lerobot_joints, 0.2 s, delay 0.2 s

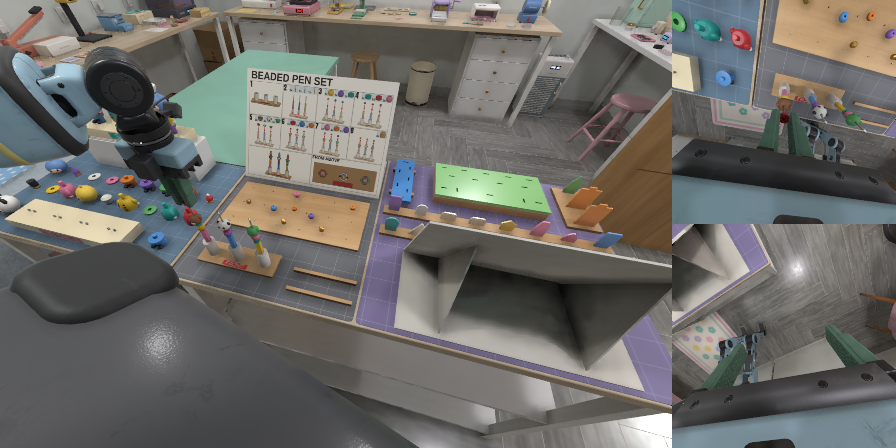R joints 25 116 19 103 120 -99 20, 389 -467 352, 0 0 -100, 0 -100 0, 110. L joints 111 92 -78 119 93 -96 42, 365 476 170, -1 0 -100, 27 -96 -1, 13. Torso joints 401. Base. Head 30 48. Camera 184 39 514, 58 33 -74, 50 -87 0
{"right_j1.pos": 25.2, "right_j2.pos": 116.0, "right_j3.pos": 19.2, "right_j4.pos": 102.9, "right_j5.pos": 119.6, "right_j6.pos": -99.1, "right_j7.pos": 20.2, "right_grip.pos": 100, "left_j1.pos": 111.0, "left_j2.pos": 92.5, "left_j3.pos": -77.6, "left_j4.pos": 118.8, "left_j5.pos": 93.4, "left_j6.pos": -96.0, "left_j7.pos": 42.1, "left_grip.pos": 12, "t1.pos": 401.5, "forward.pos": 0.0, "left.pos": 0.0, "turn_left.pos": 0.0, "pan.pos": 29.9, "tilt.pos": 48.1}

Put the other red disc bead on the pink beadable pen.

{"right_j1.pos": 25.2, "right_j2.pos": 116.0, "right_j3.pos": 19.2, "right_j4.pos": 102.9, "right_j5.pos": 119.6, "right_j6.pos": -99.1, "right_j7.pos": 20.2, "right_grip.pos": 100, "left_j1.pos": 108.9, "left_j2.pos": 92.8, "left_j3.pos": -79.0, "left_j4.pos": 119.2, "left_j5.pos": 91.9, "left_j6.pos": -92.9, "left_j7.pos": 42.0, "left_grip.pos": 9, "t1.pos": 401.5, "forward.pos": 0.0, "left.pos": 0.1, "turn_left.pos": 0.0, "pan.pos": 29.7, "tilt.pos": 48.1}
